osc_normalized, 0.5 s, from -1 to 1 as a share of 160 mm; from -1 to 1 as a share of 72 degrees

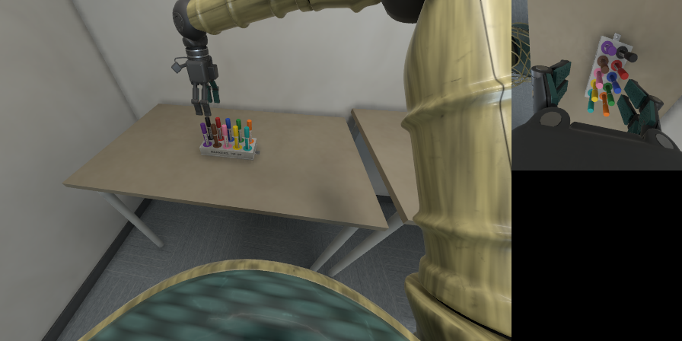R 690 265 235, 0 0 -100, 100 -1 0, 89. Base. Camera 130 12 518, 68 10 -72, 14 -99 0

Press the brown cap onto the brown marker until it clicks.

[-0.140, -0.056, 0.274, 0.000, 0.000, 0.000, -0.61, 0.000, 0.000, 0.000]
